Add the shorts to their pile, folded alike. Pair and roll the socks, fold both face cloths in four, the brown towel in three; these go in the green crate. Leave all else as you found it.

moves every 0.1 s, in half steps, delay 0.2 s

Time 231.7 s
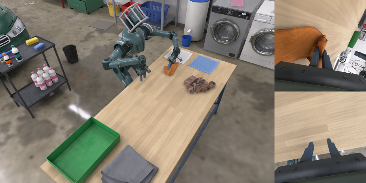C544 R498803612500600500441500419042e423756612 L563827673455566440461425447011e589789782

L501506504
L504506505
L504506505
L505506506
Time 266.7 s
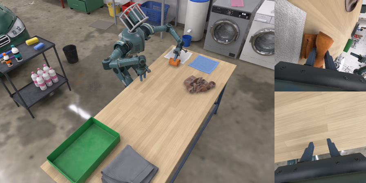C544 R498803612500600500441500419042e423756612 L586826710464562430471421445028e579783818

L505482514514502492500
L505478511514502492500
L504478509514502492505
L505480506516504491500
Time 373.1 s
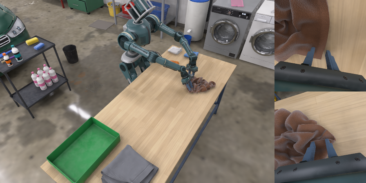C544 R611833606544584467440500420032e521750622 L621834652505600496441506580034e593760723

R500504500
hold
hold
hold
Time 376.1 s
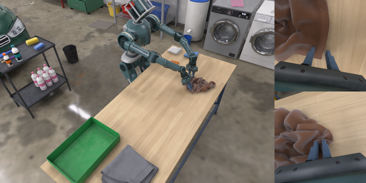C544 R611834606544584467440500420012e521751622 L621834652505600496441507580034e593760723

R500504500500500500495
hold
R498506501
hold
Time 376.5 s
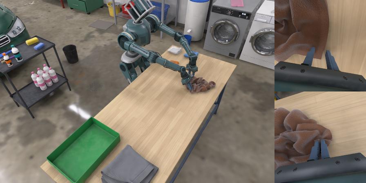C544 R611834606544584467440500420007e521751622 L621834652505600496441507580034e593760723

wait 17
R500506500
hold
hold
hold
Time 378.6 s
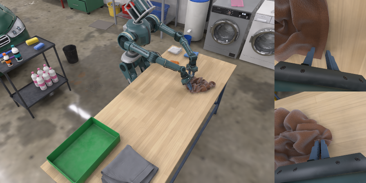C544 R611834606544584467440500420007e521751622 L621834652505600496441507580034e593760723

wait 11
R498504501
hold
R500506500
hold
hold
hold
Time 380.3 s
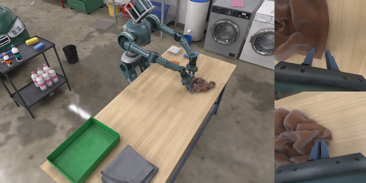C544 R611834606544584467440500420007e521751622 L621834652505600496441507580034e593760723

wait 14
L500502500
L500504500
L502506499
L502508499
L502508499
L502506499
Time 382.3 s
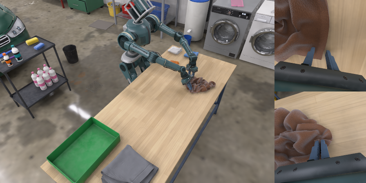C544 R611834606544584467440500420007e521751622 L621834652505600496441506580034e593760723

L500506500
hold
L500506500
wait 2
L502506499503500500495
L503506498
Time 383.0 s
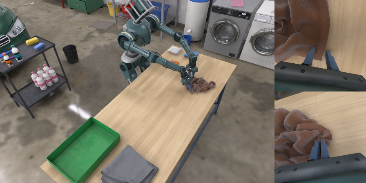C544 R611834606544584467440500420007e521751622 L621835652506600496441507580034e592761722

L503506498500500500490
L503506498
L503506498501500502493
L502506496
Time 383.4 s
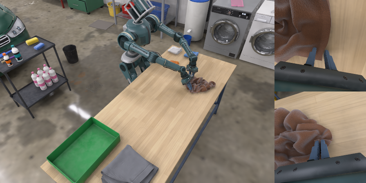C544 R611834606544584467440500420007e521751622 L621835652506600496441507580024e592761721

L502508496500500500495
L503506498500500500500
L502506499501500502493
hold
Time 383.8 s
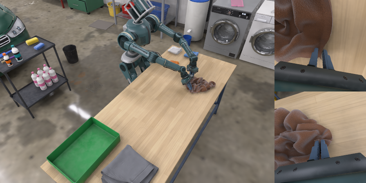C544 R611834606544584467440500420007e521751622 L622835651506600496441507580014e591761720

hold
hold
L500508500
hold
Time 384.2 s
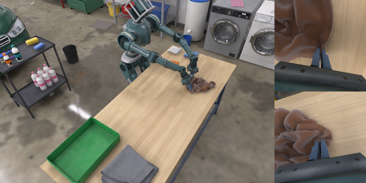C544 R611834606544584467440500420007e521751622 L622835650505600496441507580006e590761719

hold
hold
L498506501
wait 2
L500508500
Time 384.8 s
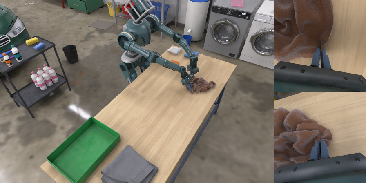C544 R611834606544584467440500420007e521751622 L622835650505600496441507580006e590761719

hold
hold
L498506501
hold
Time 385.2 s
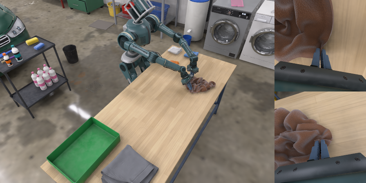C544 R611834606544584467440500420007e521751622 L622835650505600496441507580006e590761719

hold
L500508500
hold
L498506501
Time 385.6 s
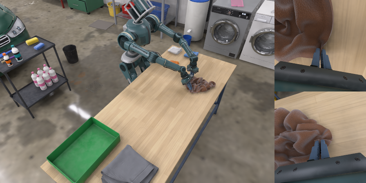C544 R611834606544584467440500420007e521751622 L622835650505600496441507580006e590761719

hold
hold
L500508500
hold
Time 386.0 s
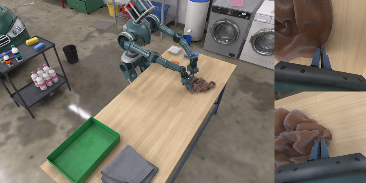C544 R611834606544584467440500420007e521751622 L622835650505600496441507580006e590761719

hold
hold
L498506501
hold
hold
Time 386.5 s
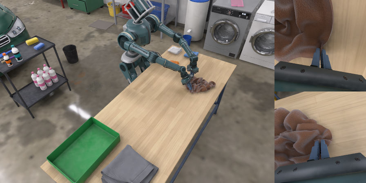C544 R611834606544584467440500420007e521751622 L622835650505600496441507580006e590761719

hold
L500508500
hold
hold
L498506501
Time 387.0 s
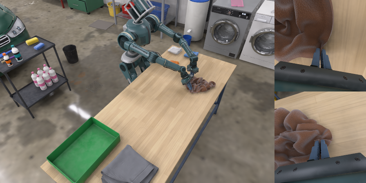C544 R611834606544584467440500420007e521751622 L622835650505600496441507580006e590761719

hold
hold
L500508500
hold
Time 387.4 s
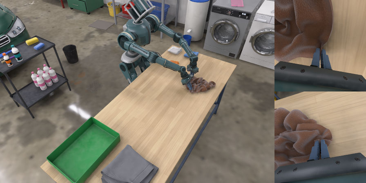C544 R611834606544584467440500420007e521751622 L622835650505600496441507580006e590761719

hold
L498506501
hold
hold
